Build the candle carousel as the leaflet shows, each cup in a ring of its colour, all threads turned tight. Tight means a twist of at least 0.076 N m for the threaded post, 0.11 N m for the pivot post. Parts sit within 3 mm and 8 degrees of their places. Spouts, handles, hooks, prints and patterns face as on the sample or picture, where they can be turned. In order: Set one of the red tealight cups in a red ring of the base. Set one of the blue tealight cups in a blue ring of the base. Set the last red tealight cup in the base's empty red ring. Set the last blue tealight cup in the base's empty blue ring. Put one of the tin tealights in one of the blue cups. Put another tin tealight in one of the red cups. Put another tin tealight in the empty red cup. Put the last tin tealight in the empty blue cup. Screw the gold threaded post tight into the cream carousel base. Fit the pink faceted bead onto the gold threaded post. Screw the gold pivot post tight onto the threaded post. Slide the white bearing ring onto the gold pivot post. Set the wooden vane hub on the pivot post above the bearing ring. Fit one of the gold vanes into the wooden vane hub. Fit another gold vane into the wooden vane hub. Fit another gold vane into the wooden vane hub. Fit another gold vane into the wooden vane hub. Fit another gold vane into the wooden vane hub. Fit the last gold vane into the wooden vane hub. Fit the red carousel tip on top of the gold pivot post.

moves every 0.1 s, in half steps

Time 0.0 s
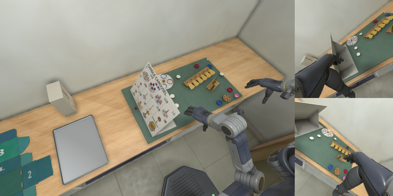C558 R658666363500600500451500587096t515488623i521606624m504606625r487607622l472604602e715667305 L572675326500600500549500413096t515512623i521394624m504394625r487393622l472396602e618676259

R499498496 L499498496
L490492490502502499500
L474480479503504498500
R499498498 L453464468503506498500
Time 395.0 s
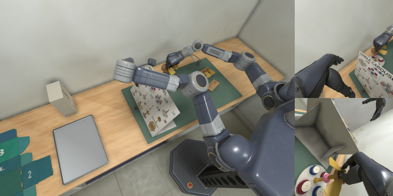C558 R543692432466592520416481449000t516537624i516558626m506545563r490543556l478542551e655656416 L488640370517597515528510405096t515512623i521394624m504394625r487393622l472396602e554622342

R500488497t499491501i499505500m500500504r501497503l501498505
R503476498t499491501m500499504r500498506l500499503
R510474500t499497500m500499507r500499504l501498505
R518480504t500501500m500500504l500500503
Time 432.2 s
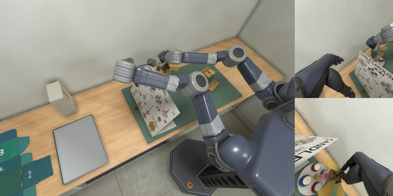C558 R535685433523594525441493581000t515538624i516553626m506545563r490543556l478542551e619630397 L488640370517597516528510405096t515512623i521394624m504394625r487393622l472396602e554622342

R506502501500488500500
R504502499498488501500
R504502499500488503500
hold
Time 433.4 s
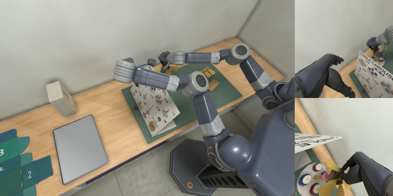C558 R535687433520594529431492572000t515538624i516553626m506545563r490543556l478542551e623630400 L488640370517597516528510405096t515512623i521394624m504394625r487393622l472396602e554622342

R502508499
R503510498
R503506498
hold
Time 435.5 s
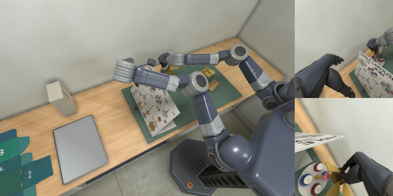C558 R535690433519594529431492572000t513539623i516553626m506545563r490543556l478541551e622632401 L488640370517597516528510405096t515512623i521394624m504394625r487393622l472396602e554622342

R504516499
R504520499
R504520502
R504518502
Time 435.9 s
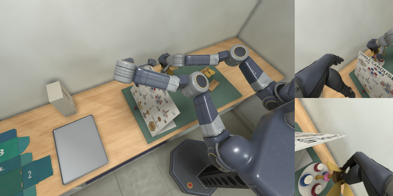C558 R535691433519594529431491572000t513539623i516553626m506545563r490543556l478541551e622632401 L488640370517597516528510405096t515512623i521394624m504394625r487393622l472396602e554622342

hold
hold
R503512500
R504510499500498500500t508516494i503483493
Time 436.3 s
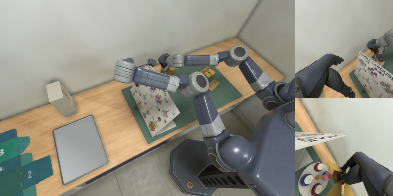C558 R535691433519594529431492572000t513539623i516552626m506545563r490543556l478541551e622633401 L488640370517597516528510405096t515512623i521394624m504394625r487393622l472396602e553622342

R506504498500486500500t509514495i503485494
R509498496500472500500t509512496i502486495e533488520
R510498493498464501500t507511497
R510500493498462501500t506510497i500487495
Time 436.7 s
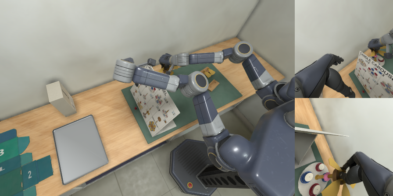C558 R536691432513594532418492556000t516538624i516552626m506545563r490543556l478541551e629631405 L488640370517597515528510405096t515512623i521394624m504394625r487393622l472396602e554622342

R511500494500464500500t505510497i502488496
R511500494500464500500t503510497i502490496
R512500496500464500500e537508520
R510500497498464501500t501510497e536510518
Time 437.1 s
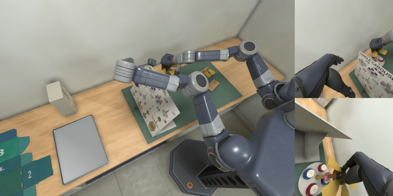C558 R538691432504594535405492531000t518536625i517551625m506545563r490543556l478541551e638631409 L488640370517597516528510405096t515512623i521394624m504394625r487393622l472396602e554622342

R510500497498464501500i500492497e535512516
R512500499500464500500
R512500499500464500500i501494498
R512500499500464500500
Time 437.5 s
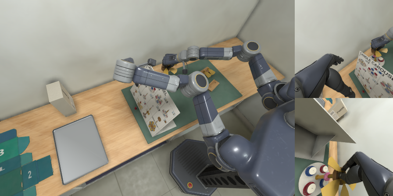C558 R539691431494594534400492504000t518536625i517551625m506545563r490543556l478541551e646635413 L488640370517597516528510405096t515512623i521394624m504394625r487393622l472396602e554622342

R510500500500464500500
R511500502500466500500
R511500502500466500500e515534506
R511500502500464500500e511538504
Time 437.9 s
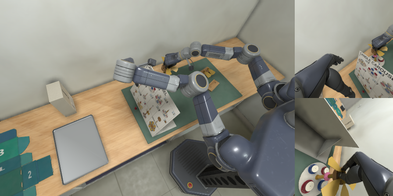C558 R541691431485594531403492478000t518536625i517551625m506545563r490543556l478541551e650642415 L488640370517597516528510405096t515512623i521394624m504394625r487393622l472396602e554622342

R510500503501464502500e502542503
R510502503501464502500e494534502
R510502503500464500500t500512496
R510500503500466500500
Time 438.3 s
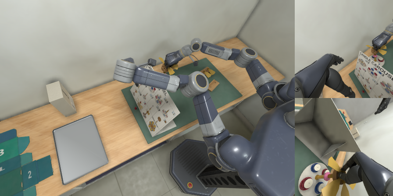C558 R542691432477594525412491453000t517536625i517551625m506545563r490543556l478541551e651649415 L488640370517597516528510405096t515512623i521394624m504394625r487393622l472396602e554622342

R506500501500478500500
hold
hold
hold
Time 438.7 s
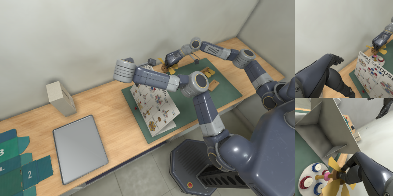C558 R543691432475594524416491447000t517536625i517551625m506545563r490543556l478541551e650651415 L488640370517597516528510405096t515512623i521394624m504394625r487393622l472396602e554622342

Rt500506498i500497499
R502498499t501500500i500501500
Rt500499500i500502501
Rt500498500i499503501
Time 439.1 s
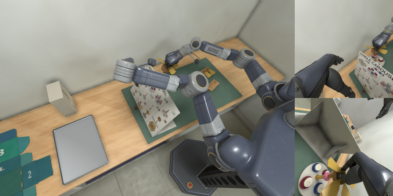C558 R543691432475594524416491447000t517534625i517551625m506545563r490543556l478541551e650651415 L488640370517597516528510405096t515512623i521394624m504394625r487393622l472396602e554622342

Rt500497499i499505501
R500496497t499493499i498512500m500499503r500499502l500499501
R500484497t499493500i499512500m500499507r500500504l500499503
R503470498t499497500i499511500m500497505r500499504l501498506
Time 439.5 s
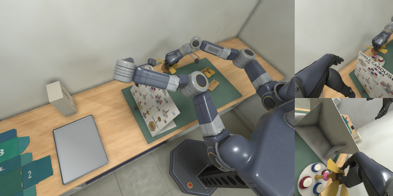C558 R543689432475594524416491447010t516528624i515562626m506544567r490543559l478540553e650650415 L488640370517597515528510405096t515512623i521394624m504394625r487393622l472396602e554622342

R512470499t499500500i500504499m500500506r500498506l501500504
R521476502t499503500i500500499m500501504r500498505l501500502
R522488506m500501504r500500503l500500502
R518500507i500499500r500500502
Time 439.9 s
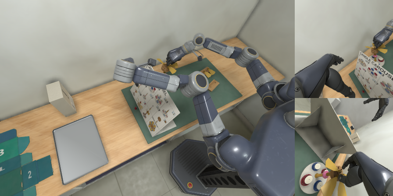C558 R546685433475594524416491447009t515530624i516564625m507544573r490541564l478540557e652648416 L488640370517597516528510405096t515512623i521394624m504394625r487393622l472396602e554622342

R512512503m500500502r500500502
R507518500l500500502
R502516499e497502500
R500512497e494502499
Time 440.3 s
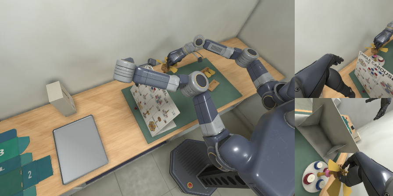C558 R547688434475594524416491447008t515530624i516563625m507544574r490541566l478540559e654650416 L488640370517597515528510405096t515512623i521394624m504394625r487393622l472396602e554622342

R500508497l501500501e494504499
R500510497
R502510499
R502508499
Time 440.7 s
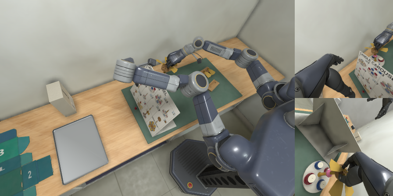C558 R547691434475594524416491447008t515530624i516563625m507544574r490541566l479540559e654651416 L488640370517597515528510405096t515512623i521394624m504394625r487393622l472396602e554622342

R502504499
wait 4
R500500497
hold
hold
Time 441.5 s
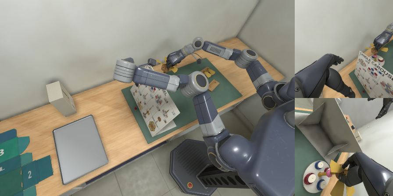C558 R547692434475594524416491447008t515530624i516563625m507544574r490541566l479540559e654651416 L488640370517597515528510405096t515512623i521394624m504394625r487393622l472396602e554622342

hold
R502482496
R502468496
R503466498
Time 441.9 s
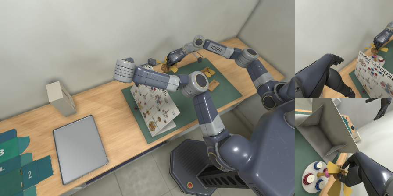C558 R547687434475594524416491447008t515530624i516563625m507544574r490541566l479540559e654650416 L488640370517597515528510405096t515512623i521394624m504394625r487393622l472396602e554622342

R502472499
R502482499
hold
hold
hold
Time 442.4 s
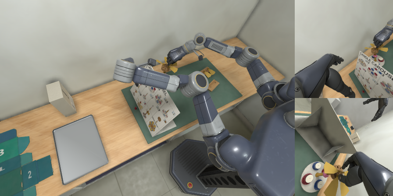C558 R547685434475594524416491447008t515530624i516563625m507544574r490541566l479540559e653648416 L488640370517597515528510405096t515512623i521394624m504394625r487393622l472396602e554622342

hold
R500502497
R502508499
R502514499
R503516498
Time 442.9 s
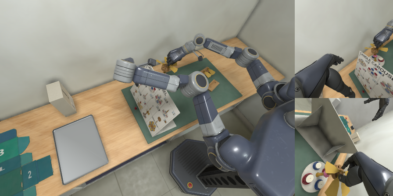C558 R547686434475594524416491447008t515530624i516563625m507544574r490541566l479540559e653649416 L488640370517597515528510405096t515512623i521394624m504394625r487393622l472396602e554622342

R502514496
R503510498
R502510499
R502510499
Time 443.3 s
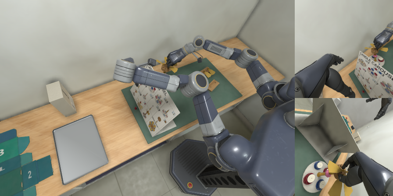C558 R547689434475594524416491447008t515530624i516563625m507544574r490541566l479540559e654651416 L488640370517597515528510405096t515512623i521394624m504394625r487393622l472396602e554622342

R500510497e494502499
R500510497e494502499
Re494502499
hold
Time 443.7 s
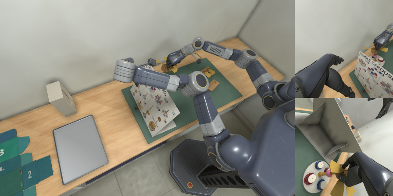C558 R547692434475594524416491447008t515530624i516563625m507544574r490541566l479540559e654652416 L488640370517597515528510405096t515512623i521394624m504394625r487393622l472396602e554621342

hold
R502486499
R502474499
R502468499
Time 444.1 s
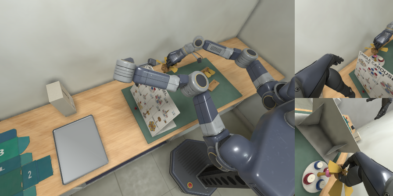C558 R547689434475594524416491447008t515530624i516563625m507544574r490541566l479540559e654650416 L488640370517597515528510405096t515512623i521394624m504394625r487393622l472396602e554621342

R502470499500498500500
R505478504500492500500
R510490510500486500500
R512500513500482500500
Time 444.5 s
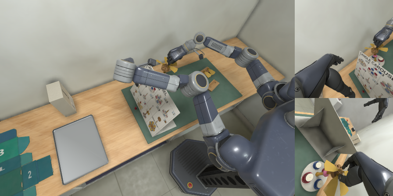C558 R548684435474594523419491442008t515530624i516563625m507544574r490541566l479540559e652649416 L488640370517597516528510405096t515512623i521394624m504394625r487393622l472396602e554621342

R511502512500482500500
R508500507
hold
hold
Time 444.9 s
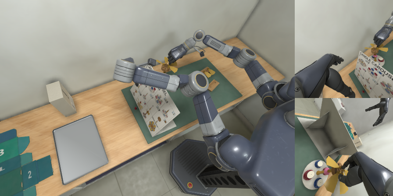C558 R549685437472594520424491436008t515530624i516563625m507544574r490541566l479540559e651650415 L488640370517597515528510405096t515512623i521394624m504394625r487393622l472396602e554621342

hold
hold
R502500499
R499502498
R499504498
